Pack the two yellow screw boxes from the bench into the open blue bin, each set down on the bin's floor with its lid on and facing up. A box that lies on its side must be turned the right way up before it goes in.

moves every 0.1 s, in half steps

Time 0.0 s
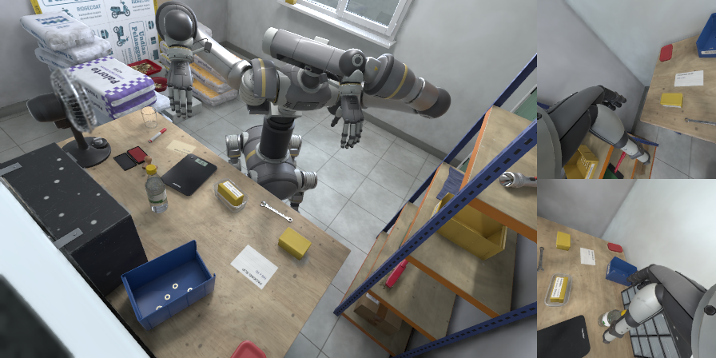C547 R459618422500600500520500402081t513490603i518589604m503590605r489590602l476588586e436602515 L573620413500600500480500598081t513510603i518411604m503410605r489410602l476412586e646597437

hold
hold
R500504497502502499500
R498510491502502496500e491508489
R498518484505504494500e484516479
R497524480507506492500e482518471
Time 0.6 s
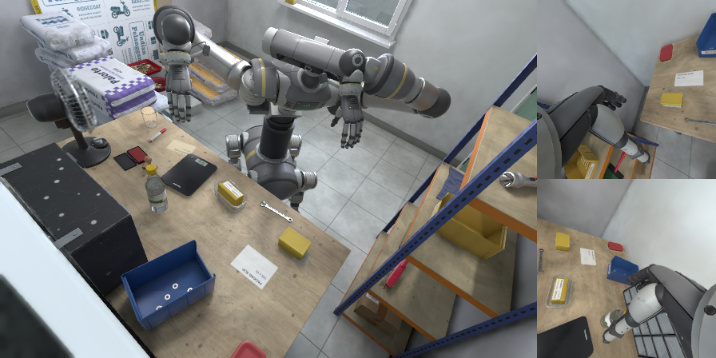C547 R458621420504600503517502401081t513490603i518589604m503590605r489590602l476588586e434604513 L573620413500600500480500598081t513510603i518411604m503410605r489410602l476412586e646597437

R500532474510508490500e479522463
R504538469511510489500e476526456
R505546464513512487500e474528447
R508550458514512489500e475532438
R514556453517514489500e478536429
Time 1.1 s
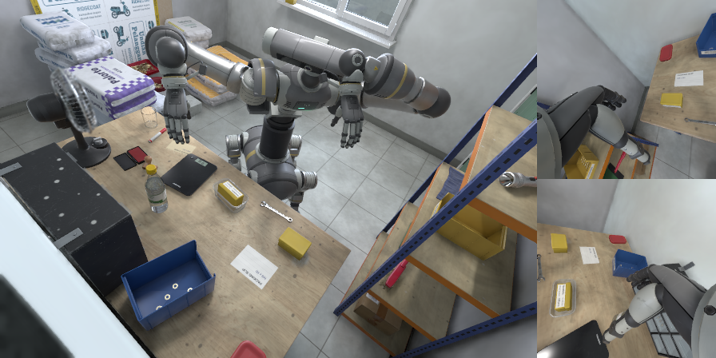C547 R460633410516598514508513401081t513490603i518589604m503590605r489590602l476588586e428611500 L573620413500600500480500598081t513510603i518411604m503410605r489410602l476412586e646596437

R522564447520516490500e479540420
R531566443518516491500e484542414
R540568444518516494500e490542406
R549572442520516497500e498540400
R557574440520518500500e506540397
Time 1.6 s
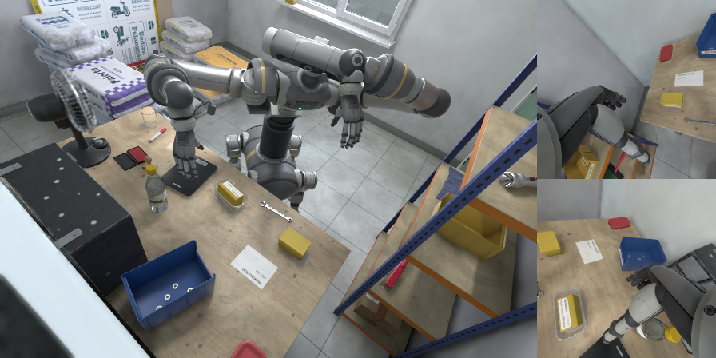C547 R470649396525593528495530405081t513490603i518589604m503590605r489590602l476588586e424622475 L573620413500600500480500598081t513510603i518411604m503410605r489410602l476412586e646597437

R567576443520518502500
R577570445516518508500
R582570449513518510500e535534392
R588566450510518513500e545528394
R592560456505516516500e556524393
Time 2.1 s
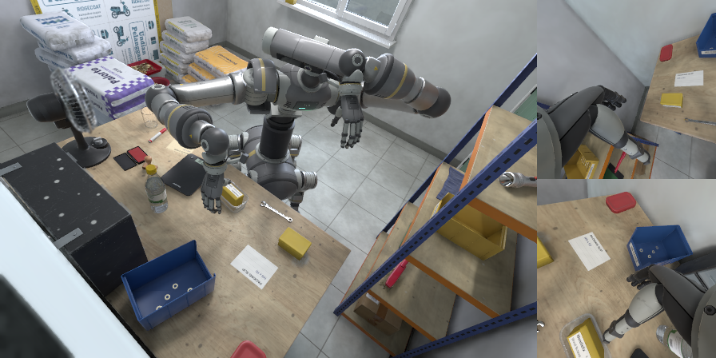C547 R491669381524590537476543413081t513490603i518589604m503590605r489590602l476588586e432632444 L573620413500600500480500598081t513510603i518411604m503410605r489410602l476412586e646596437

R595558462500516520500e562522401
R595552466495516519500e570516408
R596542471489514519500e573512415
R596538476486512518500e578508421
R592532479484512518500e581504432
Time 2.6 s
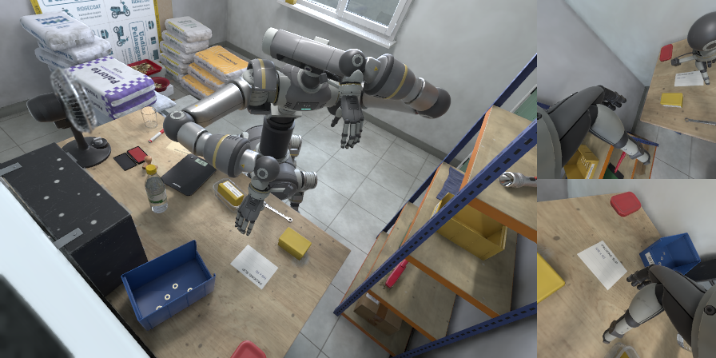C547 R520684371510595528456530415081t513490603i518589604m503590605r489590602l476588586e452637419 L573620413500600500480500598081t513510603i518411604m503410605r489410602l476412586e646597437

R586524484479510516500e580502440
R583518489477508513500e579500449
R578518490476508511500e578498457
R572512492475506510500e573496463
R564506498475504507500e566496471
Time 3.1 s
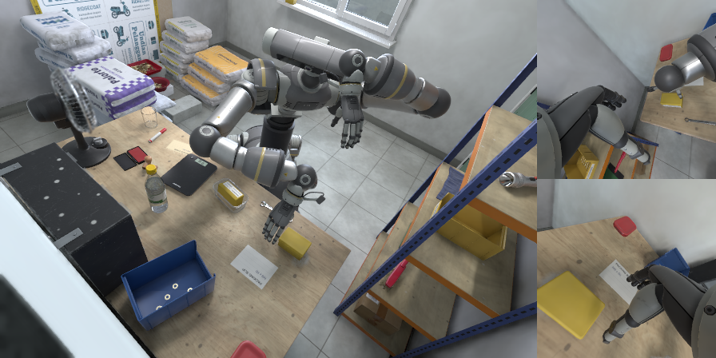C547 R541689368500600505447504415081t513490603i518589604m503590605r489590602l476588586e474636405 L573620413500600500480500598081t513510603i518411604m503410605r489410602l476412586e646597437

R557504499478502504500e561496478
R552502498480502503500e552494482
R542500502481502502500e546496487
R534500501486500501500e534496491
R524500502490500500500e525496493
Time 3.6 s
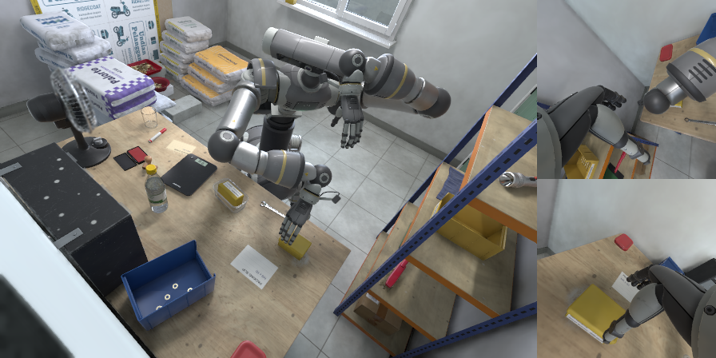C547 R553689367498599488446489416081t513490603i518589604m503590605r489590602l476588586e488635400 L573620413500600500480500598081t513510603i518411604m503410605r489410602l476412586e646597437

R514500502
R507500499497500500500
hold
hold
hold
R500504500
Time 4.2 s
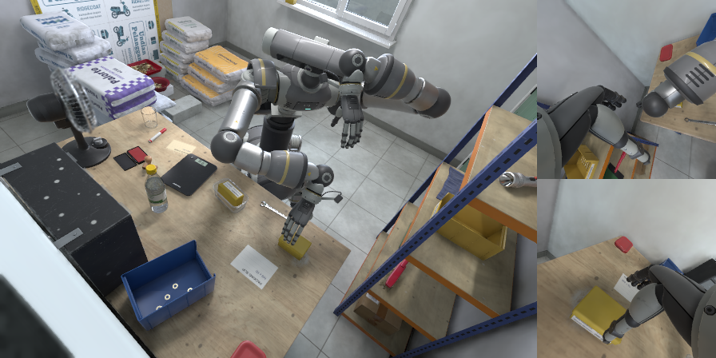C547 R555689367498599486446487417081t513490603i518589604m503590605r489590602l476588586e490635400 L573620413500600500480500598081t513510603i518411604m503410605r489410602l476412586e646597437

R498518501
R498534501
R500548500
R500552500
R500546500e507518502
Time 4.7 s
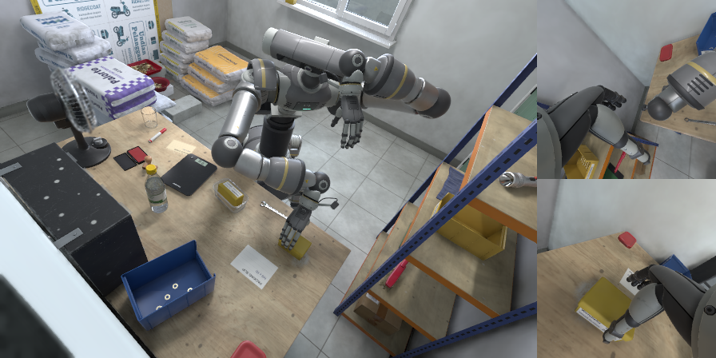C547 R554699367498599486446487417081t513490603i518589604m503590605r489590602l476588586e491641400 L573620413500600500480500598081t513510603i518411604m503410605r489410602l476412586e646597437

R500540500
R500534500
R500530500
R500516500
hold
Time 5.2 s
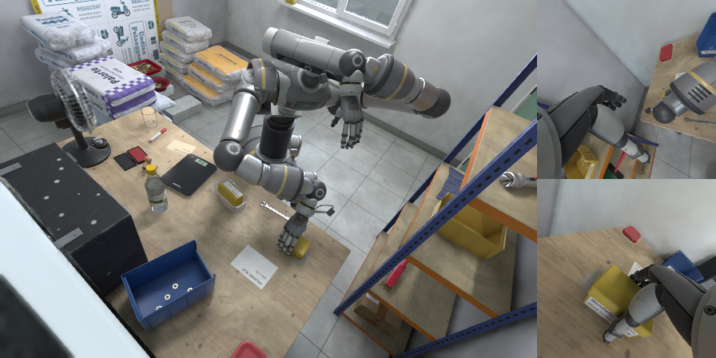C547 R554707367498599486446487417081t513490603i518589604m503590605r489590602l476588586e492645401 L573620413500600500480500598081t513510603i518411604m503410605r489410602l476412586e646597437

R500500500
hold
Rt500502501i500498501m500498500r500498500l500499501
Rt500505501i500495501m500495500r500495500l500497502
Rt500504501m500495500r500495500
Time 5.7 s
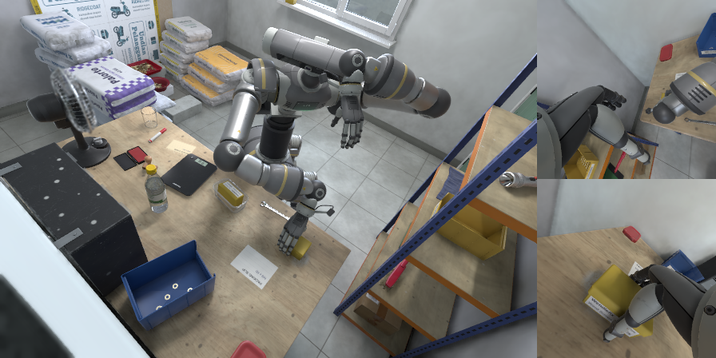C547 R554707367498599486446487417081t513491604i518588605m503589605r489589602l476587586e492645401 L573620413500600500480500598081t513510603i518411604m503410605r489410602l476412586e646597437

Rt500504500i500495500m500495500r500495500l500497502
Rt500506500i500495500m500495500r500495500l500497502
Ri500495500m500495500r500495500l500496502
Rt500506500i500495500m500495500r500495500l501496502
Rt500506500i500495500m500495500r500495500l500496502
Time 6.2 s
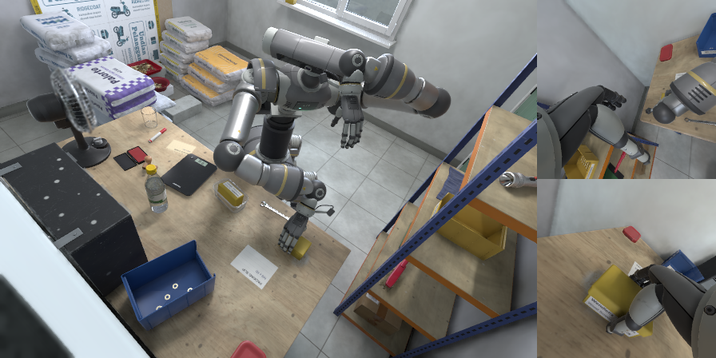C547 R554707367498599486446487417066t513500604i518578605m503579605r490579602l477581589e492645401 L573620413500600500480500598081t513510603i518411604m503410605r489410602l476412586e646597437

Rt500506500i500495500m500495500r500495500l501500500
Rt500506500i500501500m500495500r500495500l500501500
Rt500501500i500502500m500495500r500495500
Rm500495500r500495500
Rm500495500r500495500
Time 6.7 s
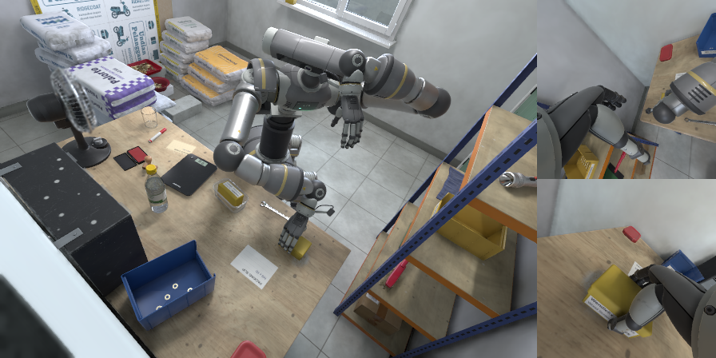C547 R554707367498599486446487417059t513503604i518578605m503572605r490572602l477580590e492645401 L573620413500600500480500598081t513510603i518411604m503410605r489410602l476412586e646597437

Rt499503500i500498500m499500500r499500500l500499500
Rt500510501i500495501m500499500r500499500
Rt500517500i500492501m500498500l500499501
Rt500520499i500492500m500496499r500498500l500498501
Ri500492500r500497500
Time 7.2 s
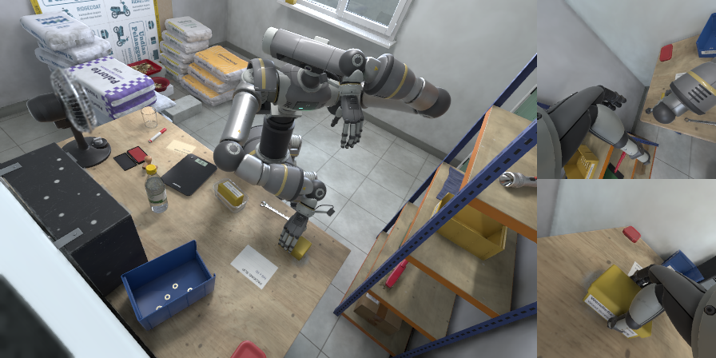C547 R554707367498599486446487417056t514505605i518575605m503571605r489571602l477579590e492645401 L573620413500600500480500598081t513510603i518411604m503410605r489410602l476412586e646597437

Rm500495499l500499500
Rt500519498i500492500
Rl500498501
R500500500
R500482500
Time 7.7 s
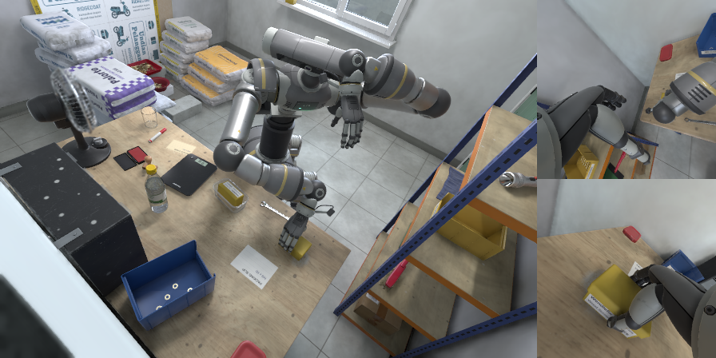C547 R554707367498599486446487417055t515505605i518574605m503571605r489570602l477577591e492645401 L573620413500600500480500598081t513510603i518411604m503410605r489410602l476412586e646597437

R498456501
R483432491e479458499
R462420481500502500500e463450501
R438428470500506500500e446458509
R425446462500508500500e437468516
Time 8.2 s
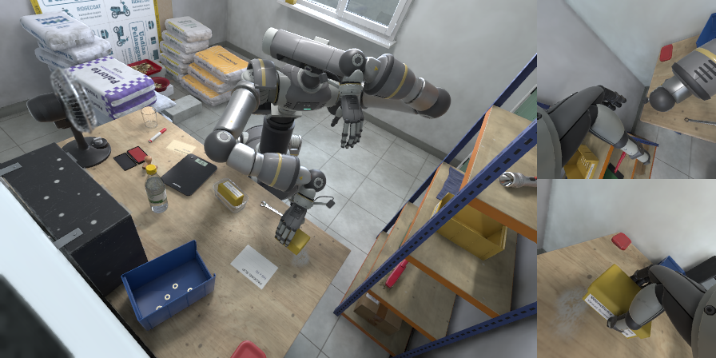C547 R547691363497599486444487418055t515505605i518574605m503571605r489570602l477577591e484635401 L573620413500600500480500598081t513510603i518411604m503410605r489410602l476412586e646597437

R416456457500510500500e436472522
R414456458500510500500e438474525
R414456458498508501500e441476525
R415458460500508500500e447478526
R414458458500508500500e451480528
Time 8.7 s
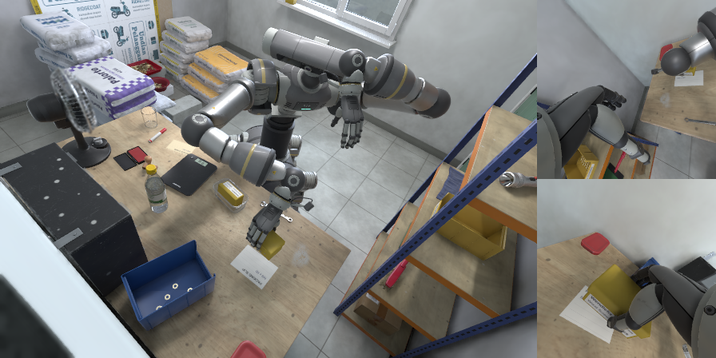C547 R523679352496599487438487423055t515505605i518574605m503571605r489570602l477577591e467628408 L573620413500600500480500598081t513510603i518411604m503410605r489410602l476412586e646597437

R414454458498508501500e458482528
R414462458500510500500e463486524
R412472455500510500500e467492523
R409486454500508500500e470498521
R407488456498508501500e475498520
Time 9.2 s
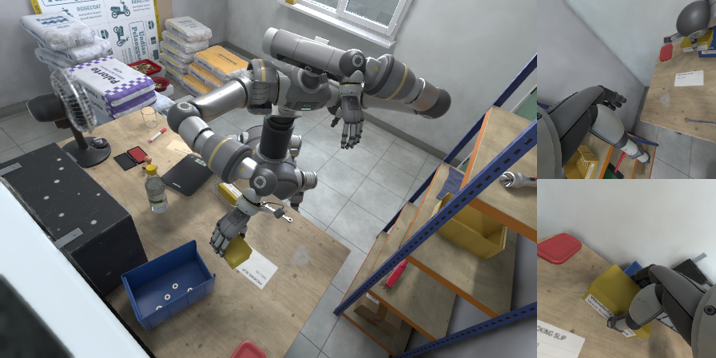C547 R498671339495599487431487429055t515505605i518574605m503571605r489570602l477577591e456625415 L573620413500600500480500598081t513510603i518411604m503410605r489410602l476412586e646597437

R407494456498510501500e481500515
R408498453500510500500e487502510
R406502454500508500500e491504507
R407500456498508501500e495504504
R412506459498508501500e502506499
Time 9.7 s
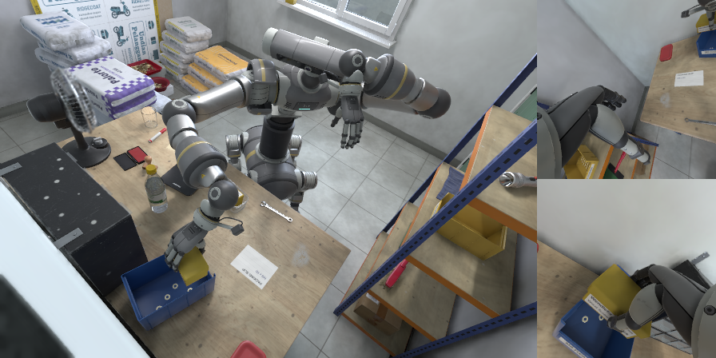C547 R472671327494599487425487435055t515505605i517574605m503571605r489570602l477577591e453626418 L573620413500600500480500598081t513510603i518411604m503410605r489410602l476412586e646597437

R419520461500508500500e508512494
R441534470e509516493
R468538485e505516494
R491524495498500501500e504510495
hold
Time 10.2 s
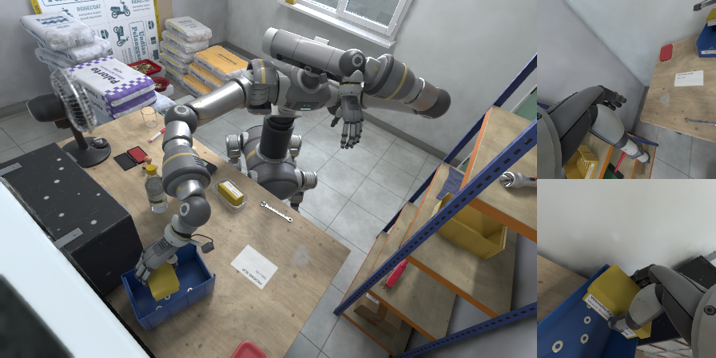C547 R458678320493599488423487438055t515505605i517574605m503571605r489570602l477577591e455630416 L573620413500600500480500598081t513510603i518411604m503410605r489410602l476412586e646597437

hold
R501498502
hold
hold
hold
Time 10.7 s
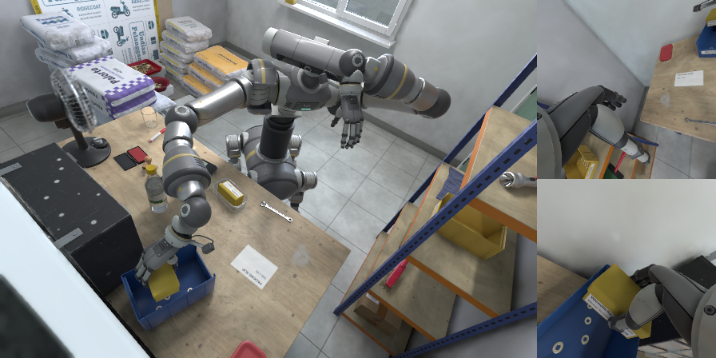C547 R458679320493599488423487438054t515505605i517574605m503571605r489570602l477577591e455630416 L573620413500600500480500598081t513510603i518411604m503410605r489410602l476412586e646597437

hold
hold
R495518496500498500500
R489540493500496500500
R485564491502494499500
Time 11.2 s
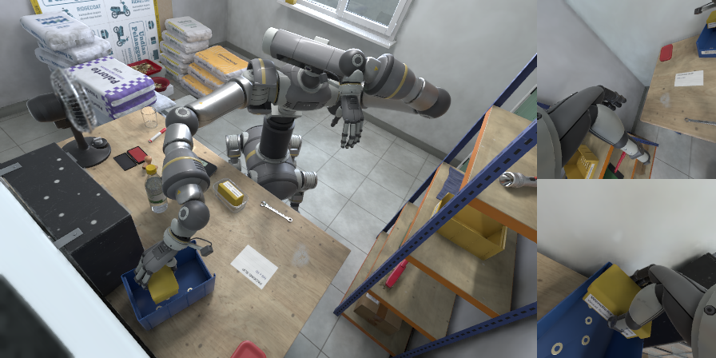C547 R457683319493599488424487437055t515505605i517574605m503571605r489570602l477577591e455632416 L573620413500600500480500598081t513510603i518411604m503410605r489410602l476412586e646597437

R484576489500494500500
R491578495
R499568498499498498500e514526492
R500550500e512516493
R500532500
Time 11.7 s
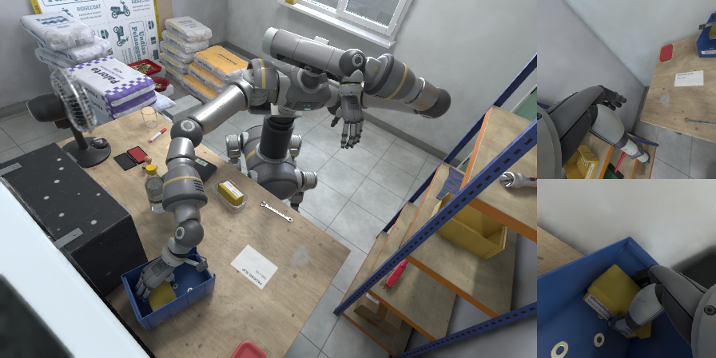C547 R455702318494599487426487434054t515505605i517574605m503571605r489570602l477577591e459640414 L573620413500600500480500598081t513510603i518411604m503410605r489410602l476412586e646597437

R501524502
R500518500
R500510500
hold
hold
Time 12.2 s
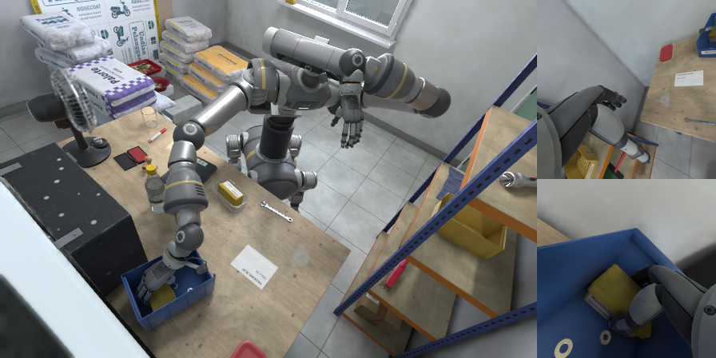C547 R455706318494599487426487434055t515505605i517574605m503571605r489570602l477577591e460642413 L573620413500600500480500598081t513510603i518411604m503410605r489410602l476412586e646597437

R500500500
hold
hold
hold
R500498500
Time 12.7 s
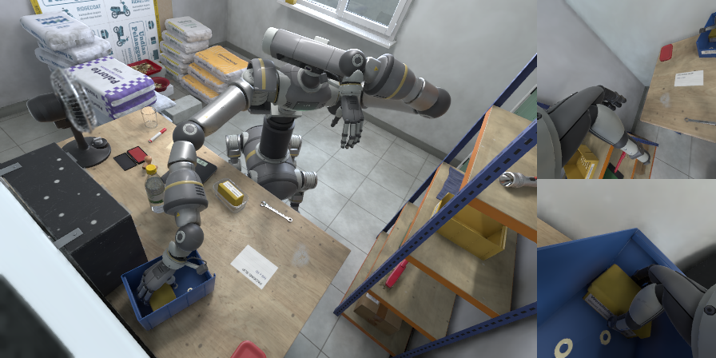C547 R455706318494599487426487434054t515505605i517574605m503571605r489570602l477577591e460641413 L573620413500600500480500598081t513510603i518411604m503410605r489410602l476412586e646597437

hold
hold
hold
Rt499520498i500491500m501494499
R500500500t499517499i500493501m501496500r500499500l500499500
Rt498506501i500500501m500503501r500505500l500502499
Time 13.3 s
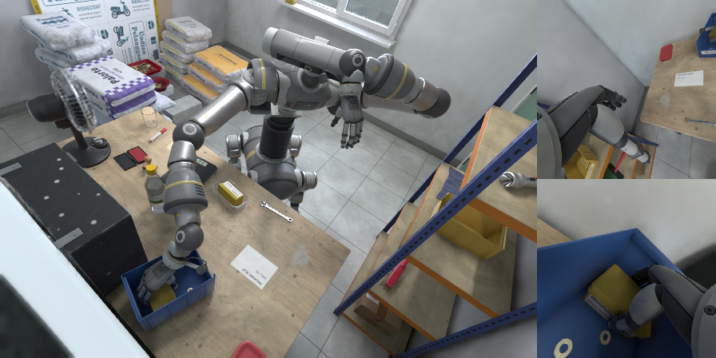C547 R455706318494599487426487434055t515505605i517574605m503571605r489571602l477577591e460641414 L573620413500600500480500598081t513510603i518411604m503410605r489410602l476412586e646597437

Rt498494500i500507500m500510500r500511500l500505498
Rt498492500i500508500m500511500r500511500
R500502500t498491499i500507499r500508500l500505498
Rt499495500i500503500
hold
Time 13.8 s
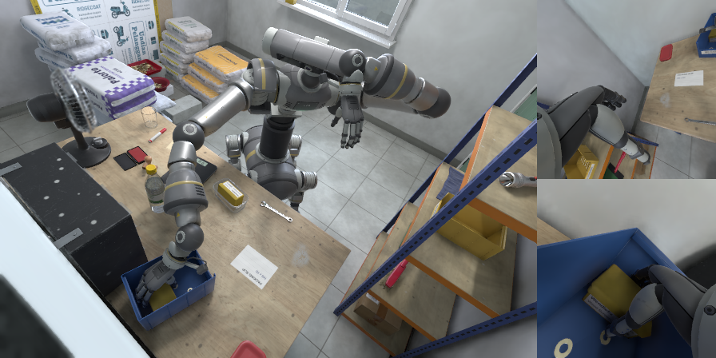C547 R455706318494599487426487434075t512496604i518583605m503582605r489583603l477583588e460642414 L573620413500600500480500598081t513510603i518411604m503410605r489410602l476412586e646597437

Ri500499500
hold
hold
R500496500 L499502498500502500500
R500482500 L495510484500508500500t500497501i500503501m500504500r500504500l500503501e505500504
R500462500 L485524471500514503500t500493501i500507501m500507500r500507500l500505503e505500504
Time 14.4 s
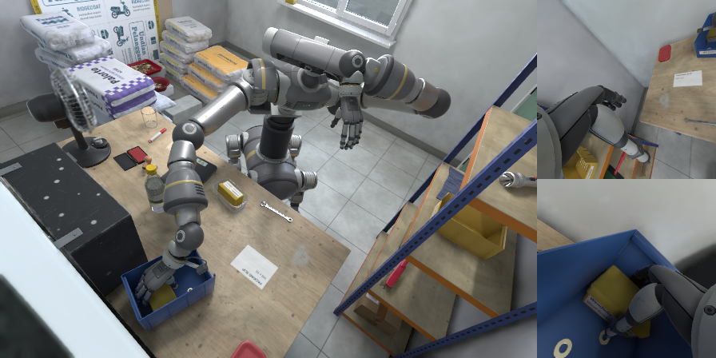C547 R455704318494599487426487434074t512496605i518582605m503582605r489583603l477583588e459641414 L572621412500600500483500599081t513510603i518412604m503411605r489411602l477413586e646597437

R501444502 L460542475501520504500t500490501i500510501m500510500r500510500l500507504e489514486
R501432502 L433558486501526504500t500489500i500510500m500511500r500510500l500506503e469534463
R506418505 L418562495501528504500t500494500i500504500m500502500r500506500l500505502e455532459
R514412515 L419564500501528504500t500489500i500505500m500503500r500506500l500505502e453530463
R519418531 L417564501499528506500t500499500i500501500r500501500l500505502
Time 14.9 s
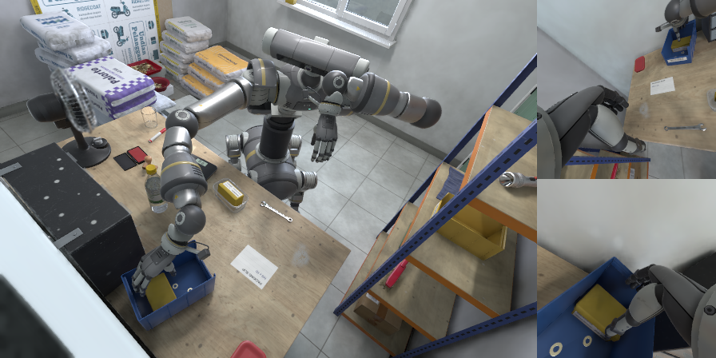C547 R457684319494599487426487434074t512496605i518582605m503582605r489583603l477583588e454632417 L555636408496600501507499600061t513496605i518424606m503422605r490424602l477422591e638603429

R518438546 L417564501499528506500t500498500i500504500m500505500r500503500
R514464547 L417566501499528506500t500495500i500502500m500501500
R509484538 L419564500499528506500t501481498i500508500m500504500
R504494522 L419564500501528504500t500501500i500501500m500502500e445540475
R501498507 L416564500501528504500e443538479
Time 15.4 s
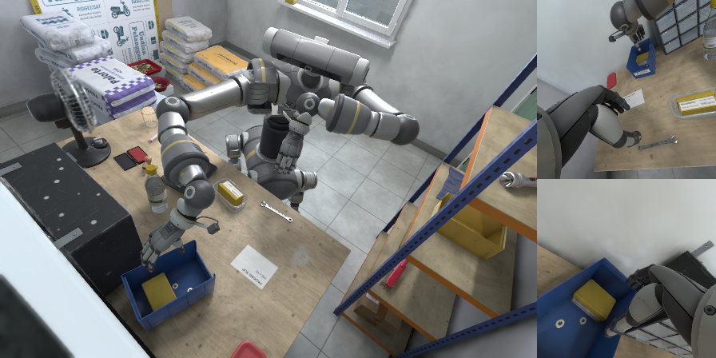C547 R460675330494599487426487434074t512496605i518582605m503582605r489583603l477583588e447629424 L532654408493600503534499594043t513484604i518430606m503427605r490427602l477426592e622615420

L416564500499528506500e444544483
L419564500499528506500e443546486
L420566501501526504500e444554490
L423570499501526504500e447566493
L432574500499528506500
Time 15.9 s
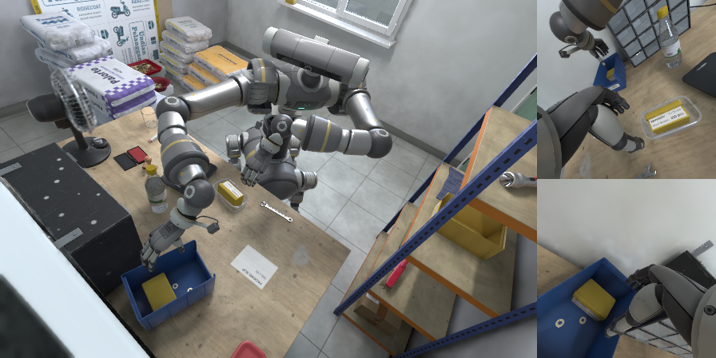C547 R460675330494599487426487434074t512496605i518582605m503582605r489583603l477583588e447628424 L509673408490599506557501582054t513494605i518428606m503427605r490427602l477426592e606630417

L444576500499526506500e464572503
L462562499500520503500e475574507
L476546501500514503500e486566508
L488526501e495538506
hold
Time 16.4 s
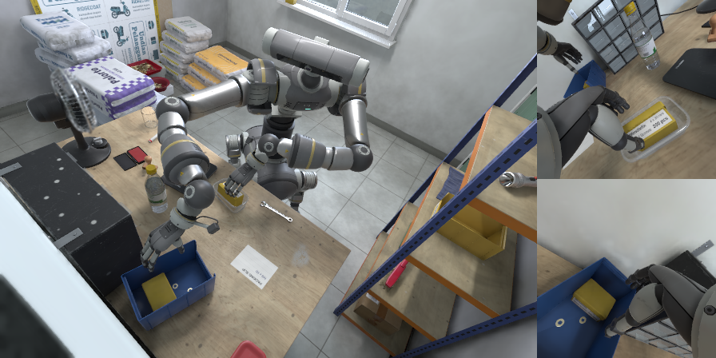C547 R460675330494599487426487434074t512496605i518582605m503582605r489583603l477583588e447629424 L499688409488599508570503571054t513494605i518428606m503427605r490427602l477426592e600646418

L500500500500500500500
hold
hold
hold
L502518499
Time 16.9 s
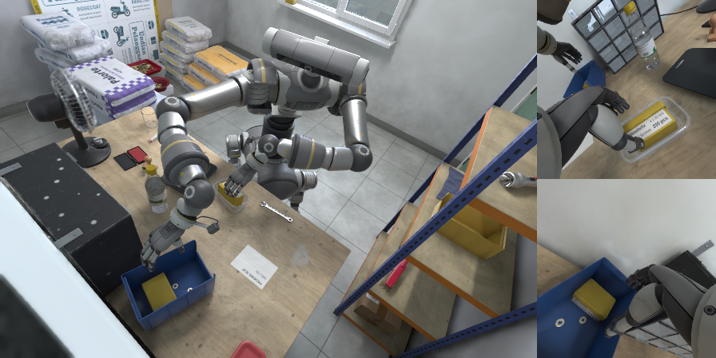C547 R460675330494599487426487434074t512496605i518582605m503582605r489583603l477583588e447629424 L499688409488599508570503571054t513494605i518428606m503427605r490427602l477426592e600646418

L502536499e502538509
L502542499e501552514
L500534500e500540510
L498518501
L500506500
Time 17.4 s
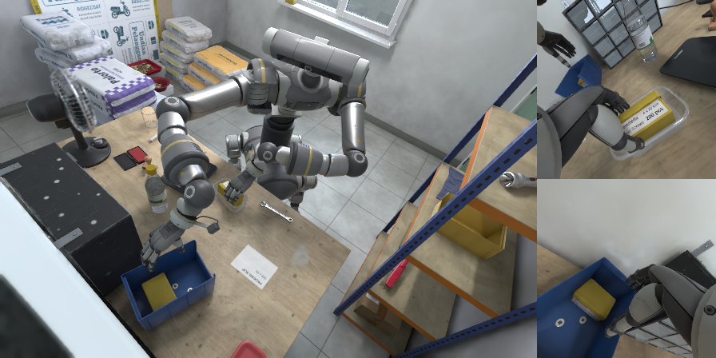C547 R460675330494599487426487434074t512496605i518582605m503582605r489583603l477583588e447629424 L499697409488599508570503571054t513494605i518428606m503427605r490427602l477426592e600655421

hold
hold
L500502500
L500504500
hold
hold
hold
L500502500t500499500
L500498500
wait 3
L498500501t500497500i500503500m500504500r500503500l500502500
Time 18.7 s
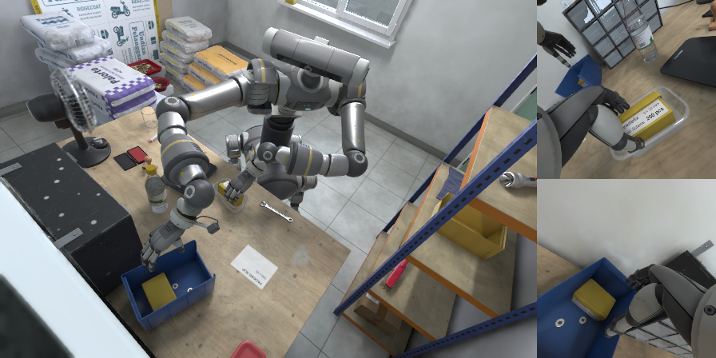C547 R460675330494599487426487434074t512496605i518582605m503582605r489583603l477583588e447629424 L499696408488599508570503571054t513494605i518428606m503427605r490427602l477426592e600655421

L497500502t500496500i500504500m500505500r500505500l500504500
Lt500496500i500504500m500505500r500505500
Lt500496500i500505500m500505500r500505500l500503499
L500502500t500496500i500505500m500505500r500505500l500503500
Lt500496500i500505500m500502500r500505500l500504500
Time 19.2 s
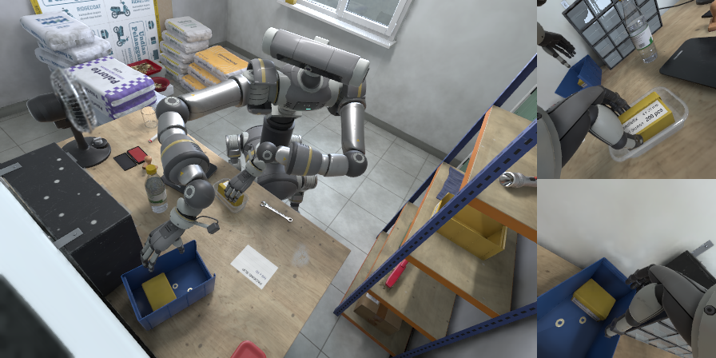C547 R460675330494599487426487434074t512496605i518582605m503582605r489583603l477583588e447629424 L499697409488599508570503571043t513489605i518434606m504434605r490434602l477431592e600655421

Li500501500r500505500l500506500
L501504502t500488498i500504499m500502499r500501500
Lt501479496i500509498m500504499r500502500
Lt501475495i500512498m500506499r500503499
Lt501477495m500506499
Lt501476494i500514497m500508498l500502500
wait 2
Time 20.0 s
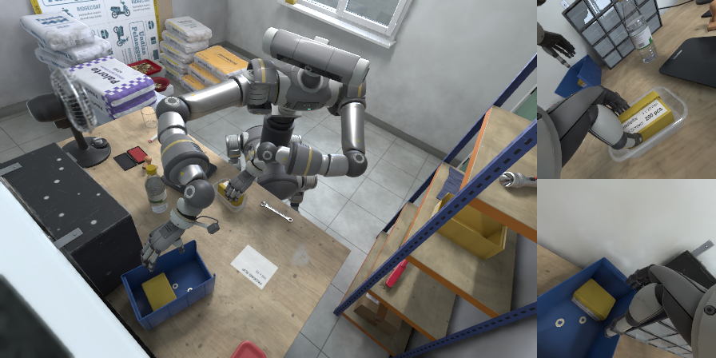C547 R460675330494599487426487434074t512496605i518582605m503582605r489583603l477583588e447629424 L499697409488599508570503571040t513487604i518435605m503435605r489435602l477439592e600656421

R502498503502500499500t500497499i500504500m500504500r500504500l500502499 L499496498i499514498
R503498508503500498500t501494499i500505500m500507500r500507500l499505497 L499488498t501475494i499513498
R507496515506500495500i500505499 L500474500
R511492524508500491500 L500458500i500514498
R519486538513502485500 L500432497
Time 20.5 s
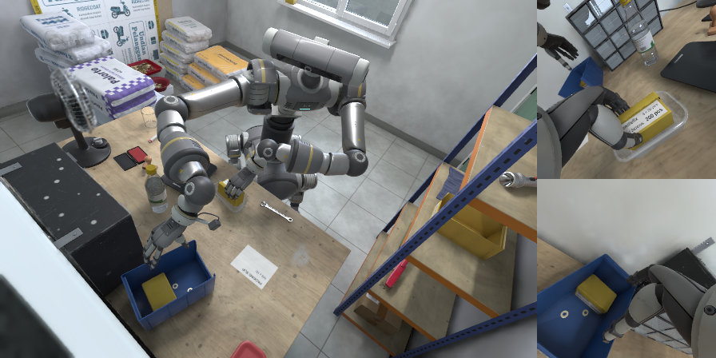C547 R461674332497600491426492434081t513490604i518587605m503589606r489590603l477586587e445628425 L499693409488599508570503571040t513487604i517435605m503435605r489435602l477439592e600653420

R525484552518502478500t500499500l500502499e485486519 L499414493498502504500e501452489
R528482559522500476500e483484521 L497430477490502513500t500475494e514466495
R531482562523500477500 L495456458482502522500e525480496
R532484561523500477500 L494480447478504527500e530490497
R528486559523502474500 L496490442478504527500
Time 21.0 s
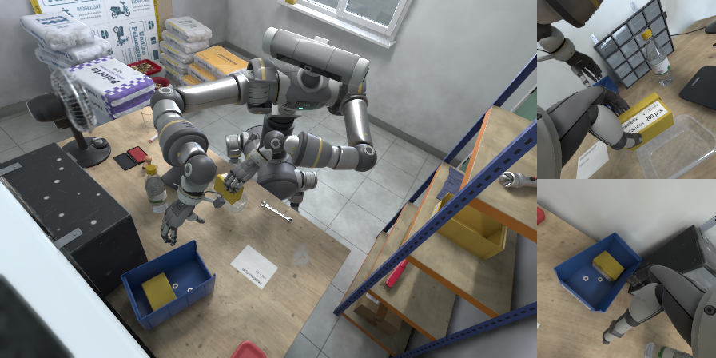C547 R471669350520597511427522436081t513489603i517586605m503589605r489590603l477588586e441626431 L497677400474596496570521568040t513487604i518435606m503435605r489435602l477439592e604645418

R528482559522502476500 L495490448478504527500
R527482555521500478500 L493492449478504527500
R523488543516500482500 L493494449478504527500
R515492529511500489500 L494494447478504527500
R507496515506500495500 L494492447478504527500
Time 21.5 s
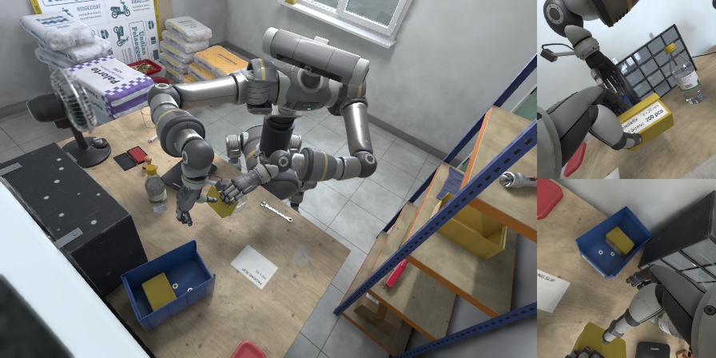C547 R478665363537589526432545442081t513489603i517586605m503589605r489590603l477588586e438625435 L495675385450584479563552558040t513487604i518435606m503435605r489435602l477439592e609656421

L495492448477504528500t501475494
L493494449478504527500
R500500500 L493496452478504524500e484536515
L495494461483504521500m501507499e484524512
L496494475488502514500e486520511
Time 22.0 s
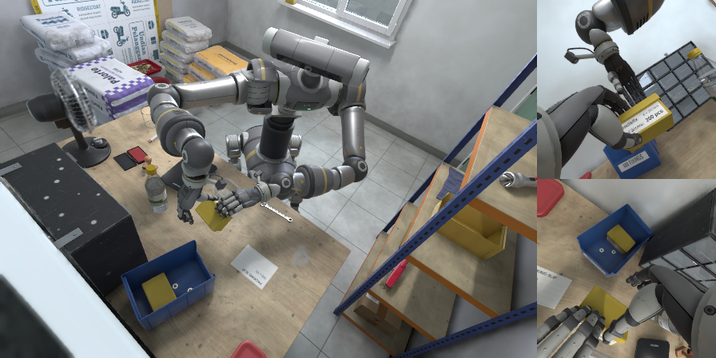C547 R478665364538589527433546442081t513489603i517586605m503589605r489590603l477588586e438625435 L492672371432565466550575543040t513487604i518435606m503435605r489435602l477439592e606667426

L499498488e492514506
R500502500 L500500497500500503500
hold
hold
Lt502475494
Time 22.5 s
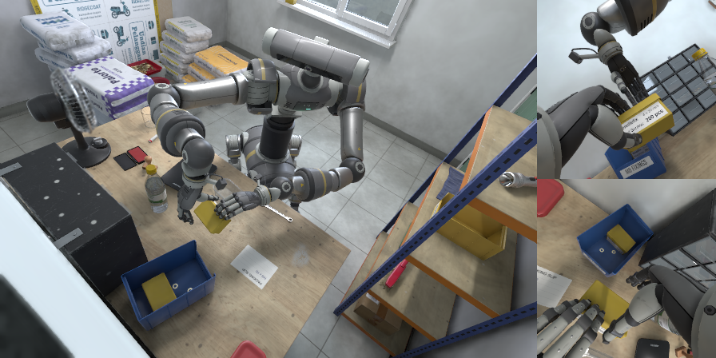C547 R478665364537589527433546442081t513489603i517586605m503589605r489590603l477588586e438625435 L492672369430562465548578541040t513487604i518435606m504435605r489435602l477439592e605668426

Lm500507498
R500502500
R505514504501496494500
R511532507500492490500
R514540512498492491500
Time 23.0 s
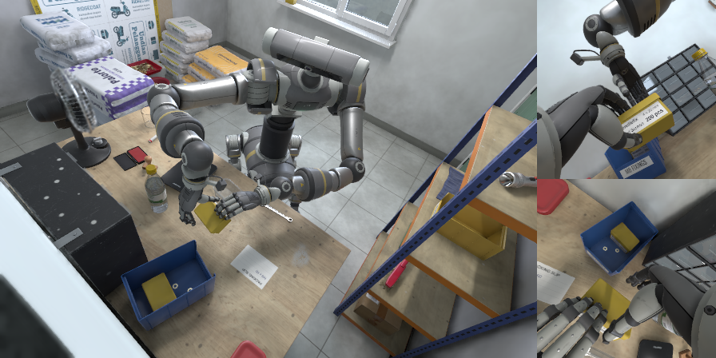C547 R479667364539588528435548441081t513489603i517586605m503589605r489590603l477588586e437627436 L492672369430562465548578541040t513487604i518435606m504435605r489435602l477439592e605668426

R518540516 L500498500
R521536517
R519532515 Lr501503500
R511520511
R504506505
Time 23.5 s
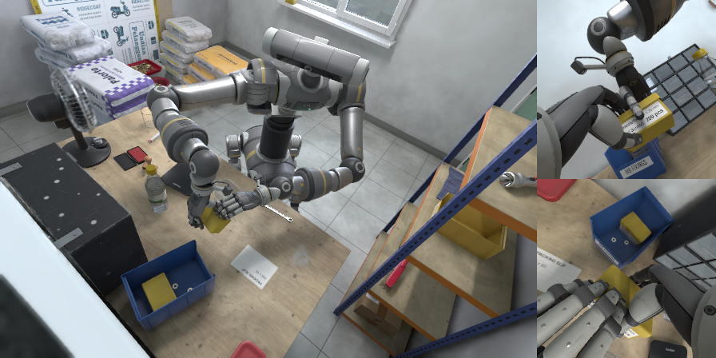C547 R484677369541587528438549439081t513489603i517587605m503589605r489590603l477588586e436629437 L492672369430562465548577541040t513488604i518435606m504435605r490435602l477439592e605668426

Ri500503499
Ri500503499
Rt500502501i500501500r501499500
Rt500505501m500496500r501496500l500497502
Rr500495500
